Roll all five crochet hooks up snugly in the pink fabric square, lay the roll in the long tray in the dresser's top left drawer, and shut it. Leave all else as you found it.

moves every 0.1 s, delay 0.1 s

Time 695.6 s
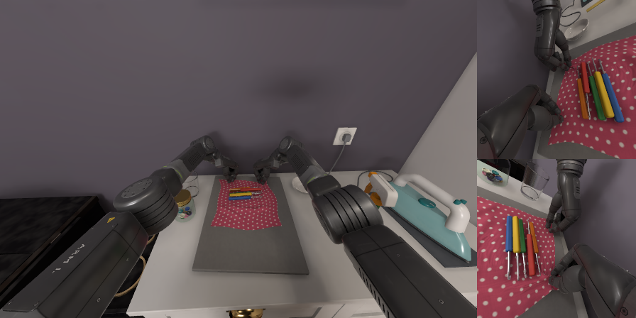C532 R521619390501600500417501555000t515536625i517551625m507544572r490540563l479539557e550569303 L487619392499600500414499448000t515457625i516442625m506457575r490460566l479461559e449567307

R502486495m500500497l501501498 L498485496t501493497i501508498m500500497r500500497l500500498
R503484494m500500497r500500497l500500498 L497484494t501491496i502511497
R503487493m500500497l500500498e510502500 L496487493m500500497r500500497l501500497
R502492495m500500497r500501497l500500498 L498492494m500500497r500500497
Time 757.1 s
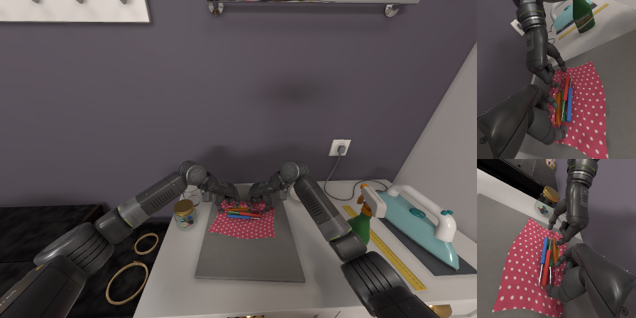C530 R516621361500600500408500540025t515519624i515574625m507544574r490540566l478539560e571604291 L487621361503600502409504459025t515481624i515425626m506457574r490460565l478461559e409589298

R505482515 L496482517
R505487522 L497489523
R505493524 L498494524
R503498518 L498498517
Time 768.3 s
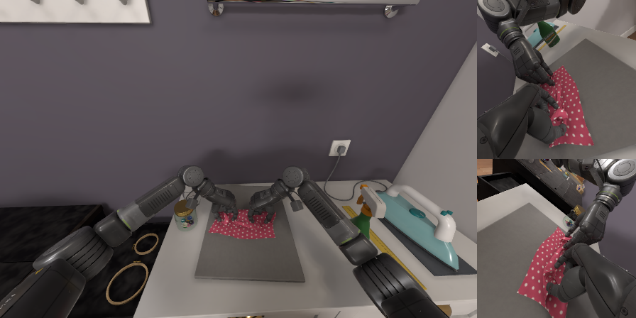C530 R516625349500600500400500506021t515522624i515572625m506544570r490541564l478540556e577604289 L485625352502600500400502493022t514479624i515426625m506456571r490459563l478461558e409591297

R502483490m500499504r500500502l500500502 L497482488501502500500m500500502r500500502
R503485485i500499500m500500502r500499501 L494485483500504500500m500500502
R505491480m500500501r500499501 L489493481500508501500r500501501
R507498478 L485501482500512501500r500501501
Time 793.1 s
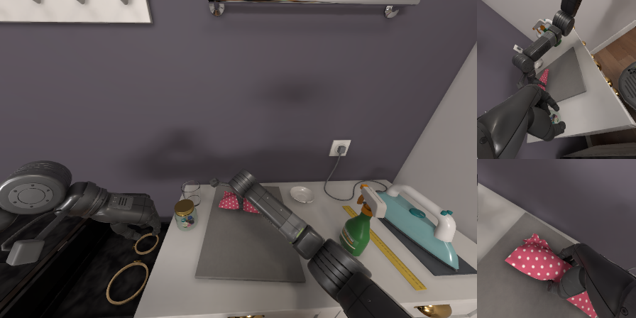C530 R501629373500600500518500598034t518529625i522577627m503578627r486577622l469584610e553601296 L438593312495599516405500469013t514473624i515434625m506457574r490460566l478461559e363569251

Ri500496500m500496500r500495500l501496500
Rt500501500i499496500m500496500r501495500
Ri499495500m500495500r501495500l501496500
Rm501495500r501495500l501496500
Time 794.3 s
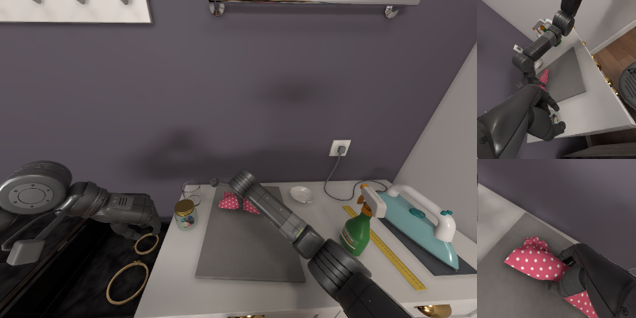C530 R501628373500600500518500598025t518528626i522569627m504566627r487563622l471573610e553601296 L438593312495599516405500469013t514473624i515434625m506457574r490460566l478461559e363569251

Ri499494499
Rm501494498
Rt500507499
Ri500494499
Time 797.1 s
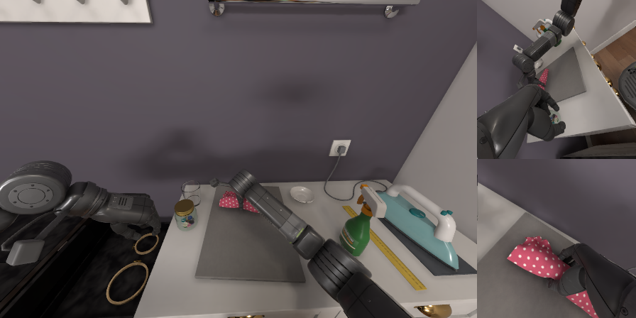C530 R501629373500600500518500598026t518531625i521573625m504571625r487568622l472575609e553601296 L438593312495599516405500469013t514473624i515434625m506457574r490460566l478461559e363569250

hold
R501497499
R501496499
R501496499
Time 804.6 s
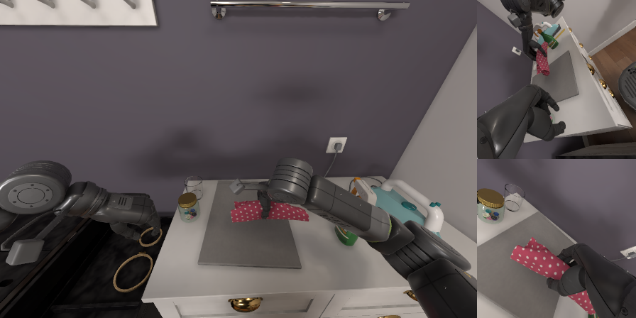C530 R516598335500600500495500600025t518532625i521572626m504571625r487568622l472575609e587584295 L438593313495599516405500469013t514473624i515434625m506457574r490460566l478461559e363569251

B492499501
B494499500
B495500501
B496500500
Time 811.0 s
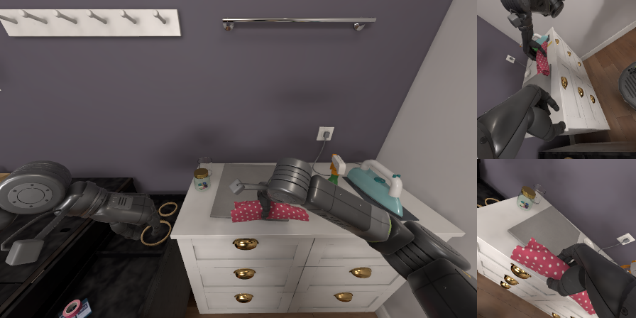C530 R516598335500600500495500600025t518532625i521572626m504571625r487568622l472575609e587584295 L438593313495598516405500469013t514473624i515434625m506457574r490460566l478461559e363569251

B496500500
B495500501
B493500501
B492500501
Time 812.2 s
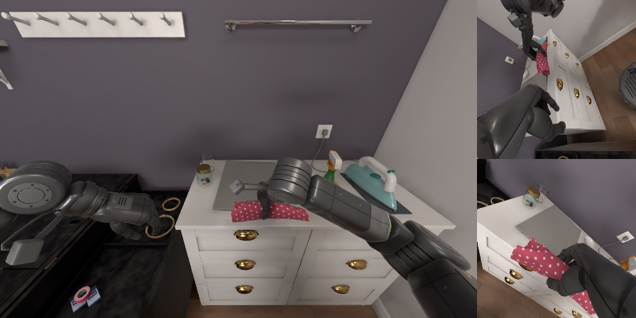C530 R516598335500600500495500600025t518532625i521572626m504571625r487568622l472575609e588584295 L438593313495599516405500469013t514473624i515434625m506457574r490460566l478461559e363569251

B493500500
B494500500
B496500500
B497500501
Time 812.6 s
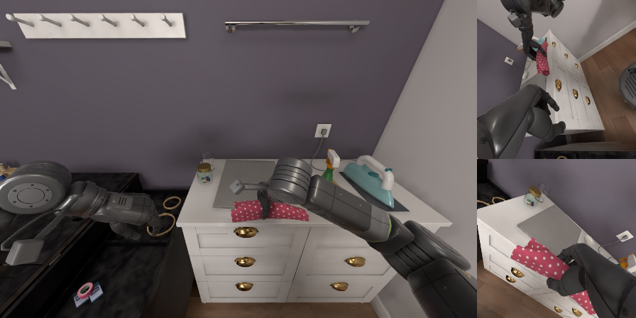C530 R516598335500600500495500600025t518532625i521572626m504571625r487568622l472575609e587584295 L438593313495599516405500469013t514473624i515434625m506457574r490460566l478461559e363569251

hold
hold
B498499500
B496499500
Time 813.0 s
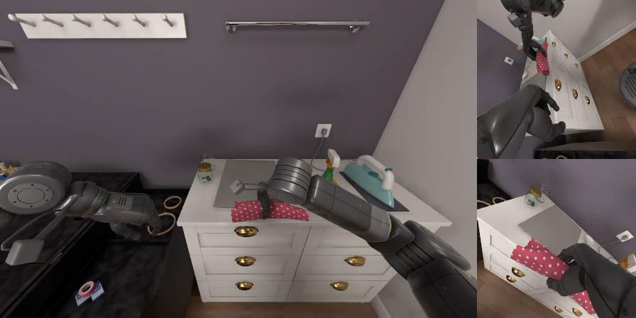C530 R516598335500600500495500600025t518532625i521572626m504571625r487568622l472575609e587584295 L438593312495599516405500469013t514473624i515434625m506457574r490460566l478461559e363569250

B495500500
B494500501
B492499501
B491499501
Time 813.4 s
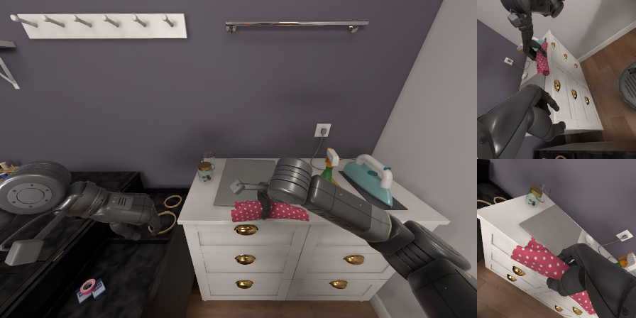C530 R516598335500600500495500600025t518532625i521572626m504571625r487568622l472575609e587584295 L438593312495599516405500469013t514473624i515434625m506457574r490460566l478461559e363569251

B490500501
B490500501
B490499501
B490499501
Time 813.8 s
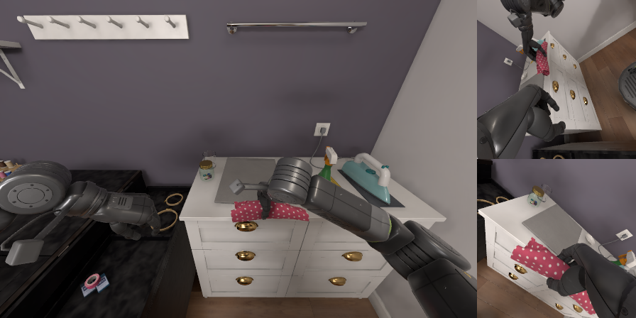C530 R516598335500600500495500600025t518532625i521572626m504571625r487568622l472575609e587584295 L438593313495599516405500469013t514473624i515434625m506457574r490460566l478461559e363569251

B490499501
B491499500
B492500500
B493500501
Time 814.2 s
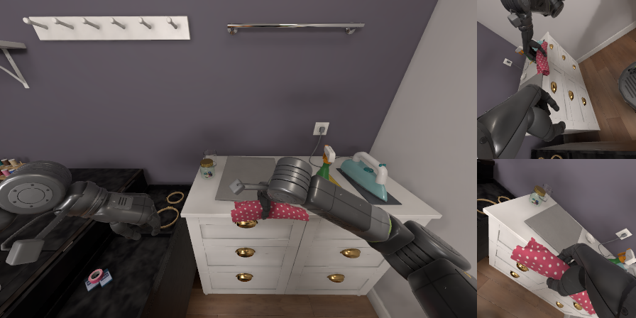C530 R516598335500600500495500600025t518532625i521572626m504571625r487568622l472575609e587584296 L438593313495599516405500469013t514473624i515434625m506457574r490460566l478461559e363569251

B494500501
B495499501
B497500500
hold
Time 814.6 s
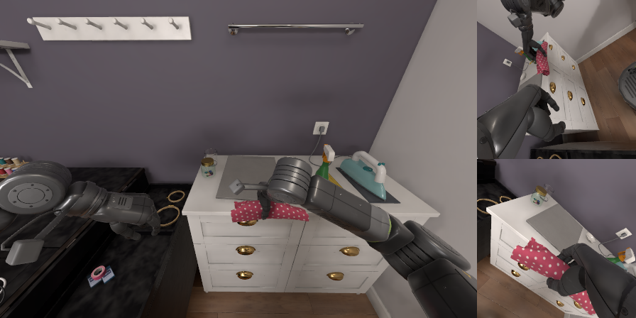C530 R516598335500600500495500600025t518532625i521572626m504571625r487568622l472575609e587584295 L438593313495599516405500469013t514473624i515434625m506457574r490460566l478461559e363569251

B499500500
B498499500
B497499500
B495500501
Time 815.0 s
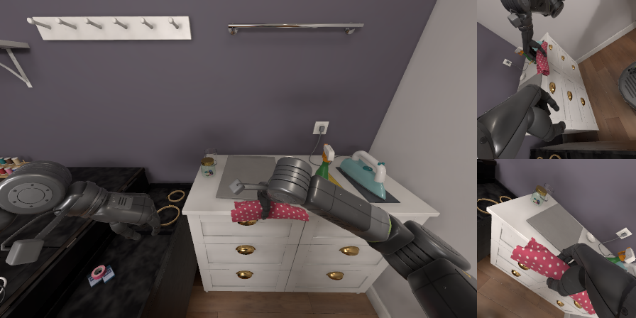C530 R516598335500600500495500600025t518532625i521572626m504571625r487568622l472575609e587584295 L438593312495599516405500469013t514473624i515434625m506457574r490460566l478461559e363569250

B493500501
B492500501
B492499501
B491499501
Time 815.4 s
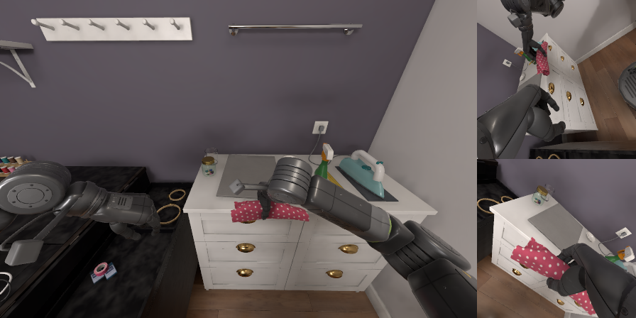C530 R516598335500600500495500600025t518532625i521572626m504571625r487568622l472575609e587584295 L438593312495599516405500469013t514473624i515434625m506457574r490460566l478461559e363569251

B490499500
B490500500
B490500501
B490499502
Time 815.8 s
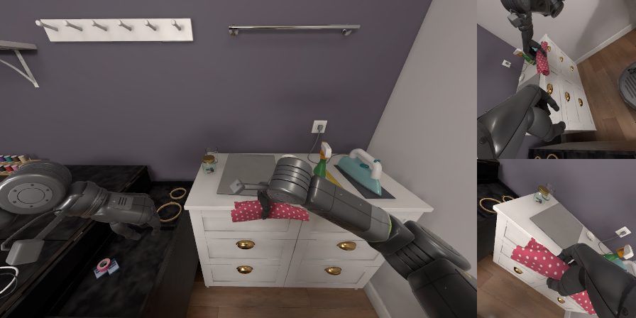C530 R516598335500600500495500600025t518532625i521572626m504571625r487568622l472575609e587584295 L438593312495599516405500469013t514473624i515434625m506457574r490460566l478461559e363569251

B491499501
B492500501
B492500500
B493499500
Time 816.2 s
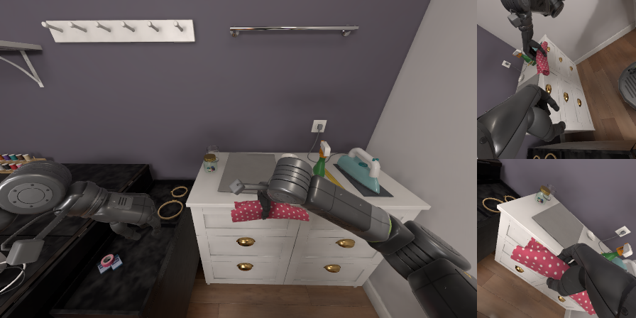C530 R516598335500600500495500600025t518532625i521572626m504571625r487568622l472575609e587584295 L438593313495599516405500469013t514473624i515434625m506457574r490460566l478461559e363569251

B495499500
B497500501
B498500501
hold
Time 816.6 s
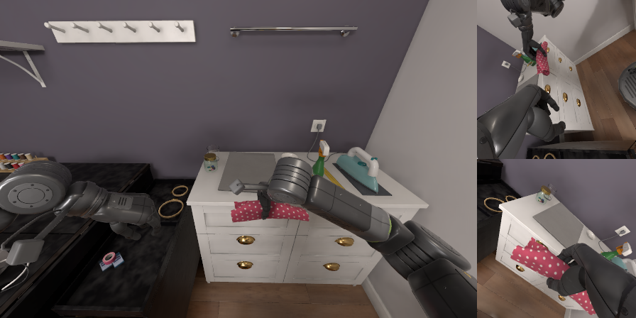C530 R516597335500600500495500600025t518532625i521572626m504571625r487568622l472575609e587584295 L438593313495598516405500469013t514473624i515434625m506457574r490460566l478461559e363569251

B499500500
B497500500
B495500500
B494500500
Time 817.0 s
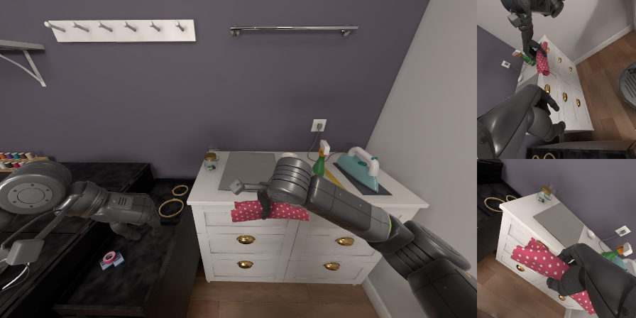C530 R516598335500600500495500600025t518532625i521572626m504571625r487568622l472575609e587584294 L438593312495599516405500469013t514473624i515434625m506457574r490460566l478461559e363569250

B493499501
B492499501
B491499501
B490500501
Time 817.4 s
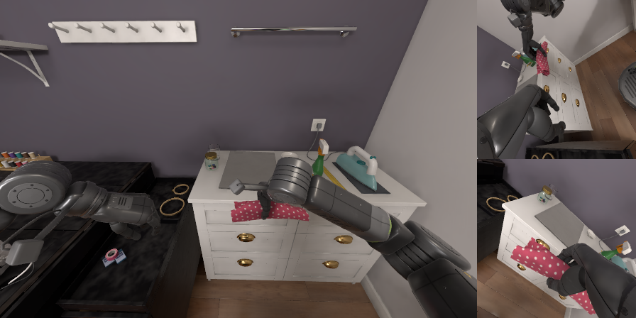C530 R516598335500600500495500600025t518532625i521572626m504571625r487568622l472575609e587584295 L438593312495599516405500469013t514473624i515434625m506457574r490460566l478461559e363569251

B490500501
B490499501
B490499501
B490499501
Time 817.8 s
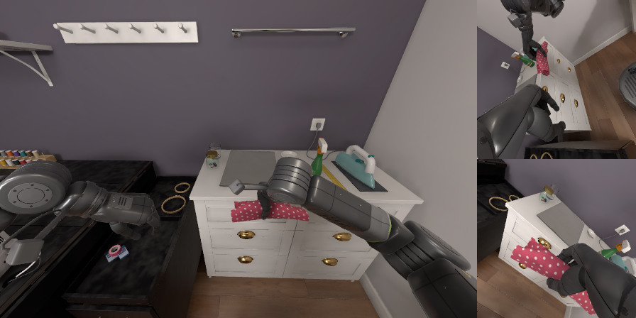C530 R516598335500600500495500600025t518532625i521572626m504571625r487568622l472575609e588584295 L438593313495599516405500469013t514473624i515434625m506457574r490460566l478461559e363569251

B491499501
B493500501
B494500500
B495500500
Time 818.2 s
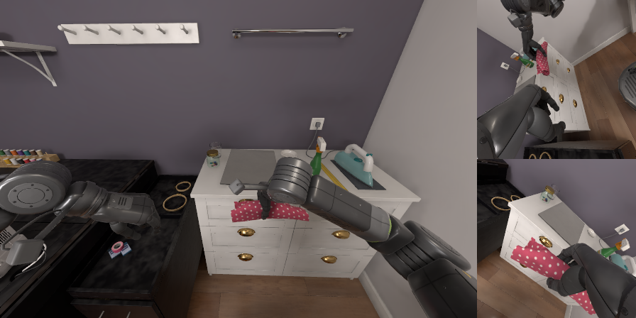C530 R516597335500600500495500600025t518532625i521572626m504571625r487568622l472575609e587584295 L438593313495598516405500469013t514473624i515434625m506457574r490460566l478461559e363569251

B496500500
hold
B499499500
B497499501
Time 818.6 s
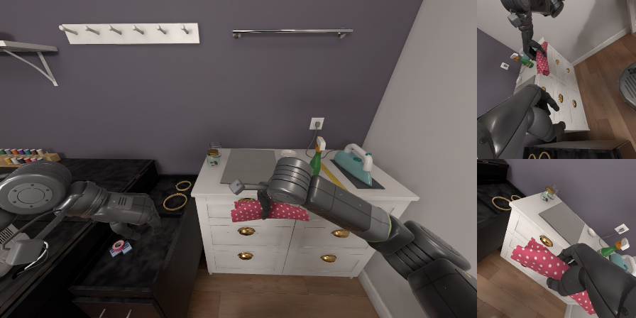C530 R516597335500600500495500600025t518532625i521572626m504571625r487568622l472575609e587584295 L438593313495599516405500469013t514473624i515434625m506457574r490460566l478461559e363569251

B493499501
B489500501
B486499501
B485499501
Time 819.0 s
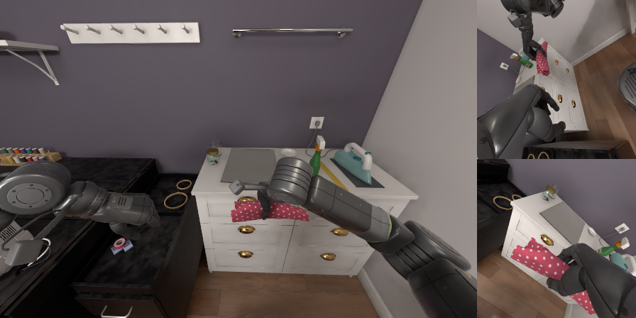C530 R516598335500600500495500600025t518532625i521572626m504571625r487568622l472575609e587584295 L438593312495599516405500469013t514473624i515434625m506457574r490460566l478461559e363568251

B485499501
B487499501
B490499501
B493500501
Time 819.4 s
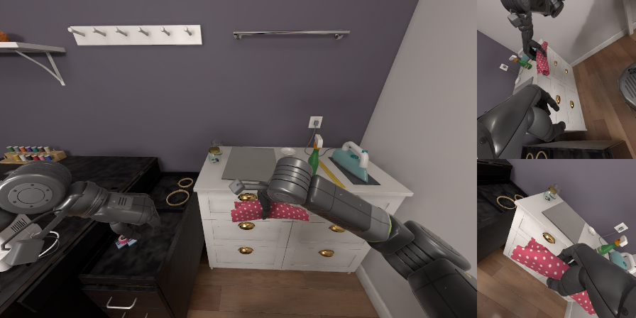C530 R516597335500600500495500600025t518532625i521572626m504571625r487568622l472575609e587584296 L438593313495598516405500469013t514473624i515434625m506457574r490460566l478461559e363569252

hold
hold
hold
hold
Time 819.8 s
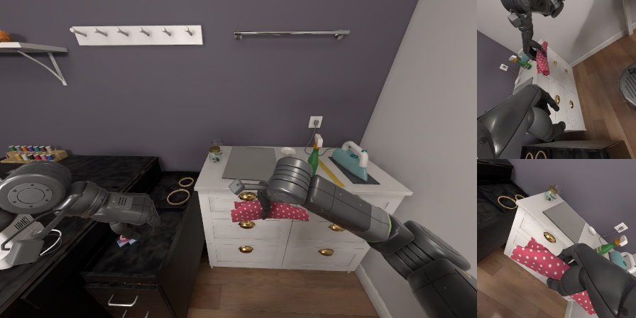C530 R516597335500600500495500600025t518532625i521572626m504571625r487568622l472575609e587584295 L438593313495598516405500469013t514473624i515434625m506457574r490460566l478461559e363569251

hold
hold
hold
R501505499e495514501 L501504499e501509502
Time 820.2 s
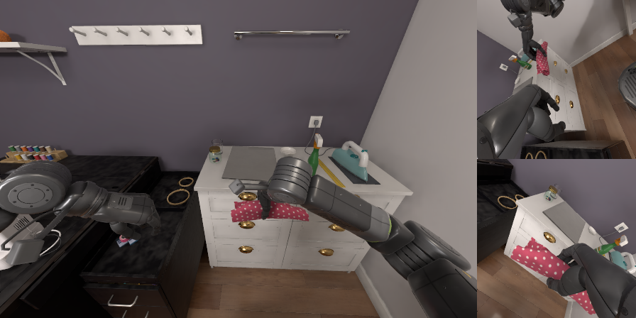C530 R516598335500600500495500600025t518532625i521572626m504571625r487568622l472575609e587584295 L438593312495599516405500469013t514473624i515434625m506457574r490460566l478461559e363569250

R501514500e490532502 L501514500e501522504
R501522500499500500500e487543504 L501522500499500500500e501530505
R501524501e487545504 L501523501e501531505
R501522500e487542504 L501522500e500529504
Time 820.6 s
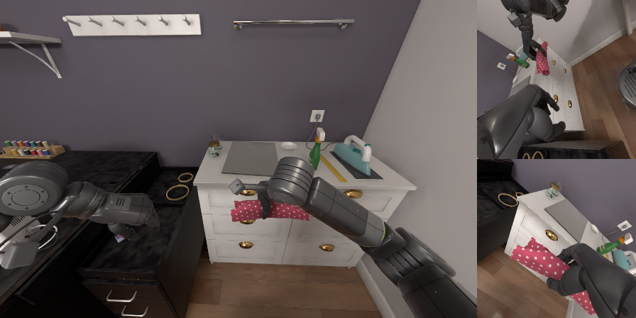C531 R516598332500600499495501600025t518532625i521572626m504571625r487568622l472575609e584588292 L438593309495599516405500469013t514473624i515434625m506457574r490460566l478461559e363569248

R501515498e492529507 L501516498e500526504
R501506497501500500500e497513508 L501507497501500500500e501520505
R501498498 L501499498
L501497498
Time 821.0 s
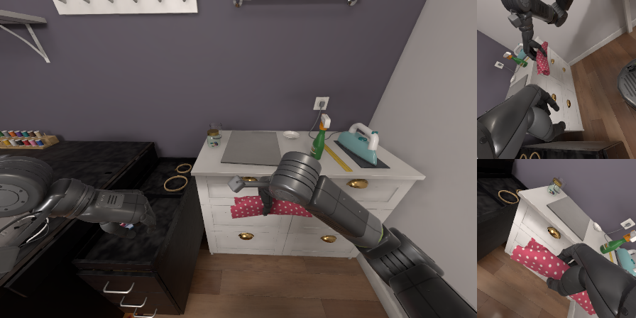C533 R516595327500600500495500600025t518532625i521572626m504571625r487568622l472575609e580592290 L438590304495599516405500469013t514473624i515434625m506457574r490460566l478461560e363572245

hold
hold
L501500500
hold
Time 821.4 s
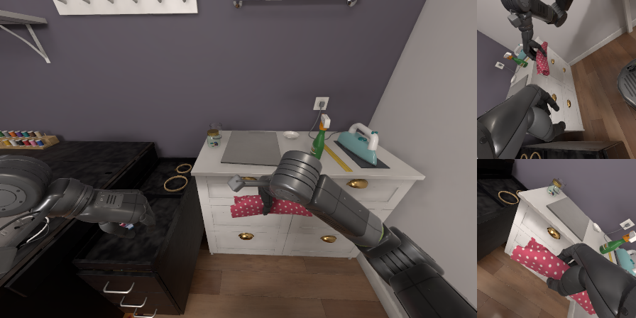C533 R516595327500600500495500600025t518532625i521572626m504571625r487568622l472575609e580592290 L438590304495599516405500469013t514473624i515434625m506457574r490460566l478461560e363572245

hold
hold
Lt506497500i500496501m500500502
Lt530485497i499475500m499498518r500501508l500500501
Lt547466484i503447490m497466547r497488538l499499519
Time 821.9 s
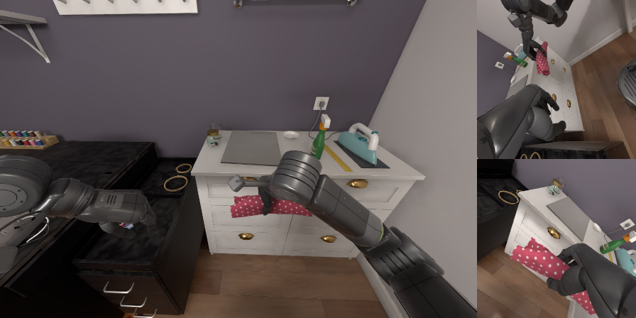C533 R516595327500600500495500600025t518532625i521572626m504571625r487568622l472575609e580592290 L438590304495599516405500469013t519471624i515430626m506457576r490460566l478461560e363572245

Lt544450468i508440479m496413539r494443553l491472543
Lt517443457i509455476m498397505r491400523l484435535
Lt490454463i508477483m501427479r495412491l482422504
Lt487476481i505492493m502479488r500463485l487450487
